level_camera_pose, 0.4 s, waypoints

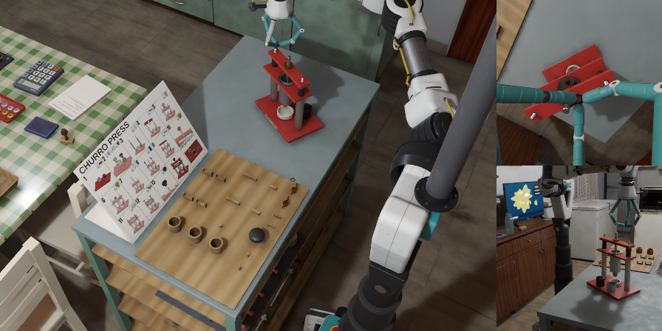R 90 1168 1397, 0 100 -1, 45 1 89, 9, tips 0 -11 167, 9 6 168, -10 5 167. Base. Camera 1461, 0 78 62, 100 0 0
R523792599500600499545501589009t500500500i500500500m500500500 B500500500

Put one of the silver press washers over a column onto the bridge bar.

R525803613500600500545500589000t500504498i495496497m506497497
